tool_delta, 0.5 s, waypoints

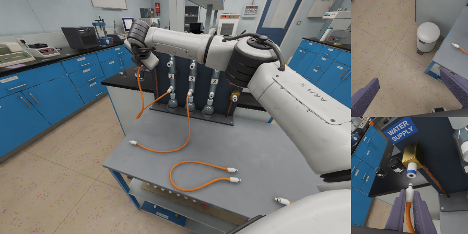R -161 183 623, -23 55 80, 73 64 -24, 15. L -408 138 125, -16 91 39, 93 0 37, 128. Base. Head -22 39. Camera 500, 0 64 77, 100 0 0

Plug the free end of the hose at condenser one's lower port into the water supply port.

R513499503500500500485 L500500500 B500500500
